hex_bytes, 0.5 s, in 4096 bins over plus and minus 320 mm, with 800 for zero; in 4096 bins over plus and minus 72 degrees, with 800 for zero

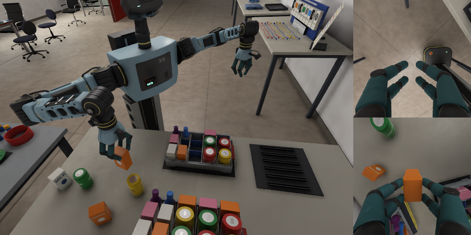R -240 500 405, -1 100 -1, 46 1 89, 30, tips 18 -22 130, 19 25 131, -19 25 131, -19 -22 131. L 320 472 894, 0 100 0, -82 0 -57, 14, tips 18 15 131, 19 -15 131, -19 -16 131, -19 15 131. Base. Camera 703, -4 66 75, 100 6 0

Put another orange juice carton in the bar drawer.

630AE07FE8007FE74EDC38008008008008008008008008008008008007FF7FC801800800800E00800800800800800800800800800800800800800800800
